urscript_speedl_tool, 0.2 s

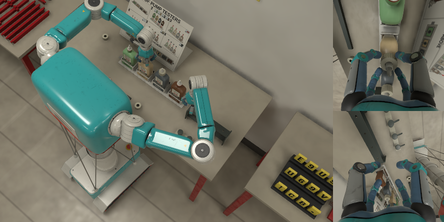R 191 1515 738, 0 100 1, -97 0 25, 50, tips 0 -32 123, 32 0 123, 0 32 123, -32 0 123. L -40 1636 1065, -1 100 0, -17 0 99, 45, tips 0 29 123, 29 0 123, 0 -29 123, -29 0 123. Base. Camera 1796, 4 91 42, 100 -4 0

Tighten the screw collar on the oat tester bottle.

speedl(in_tool([0.000, 0.000, 0.000, 0.00, 0.00, 0.00]), a=5) # right
rq_move(153) # right
set_thumb([0.000, 0.000, 0.000]) # right
set_index([0.000, 0.000, 0.000]) # right
set_middle([0.000, 0.000, 0.000]) # right
set_ring([0.000, 0.000, 0.000]) # right
speedl(in_tool([-0.001, -0.002, -0.004, -0.04, -0.02, -0.14]), a=5) # left
rq_move(165) # left
set_thumb([0.000, 0.000, 0.000]) # left
set_index([0.000, 0.000, 0.000]) # left
set_middle([0.000, 0.000, 0.000]) # left
set_ring([0.000, 0.000, 0.000]) # left
set_base([0.000, 0.000, 0.00])
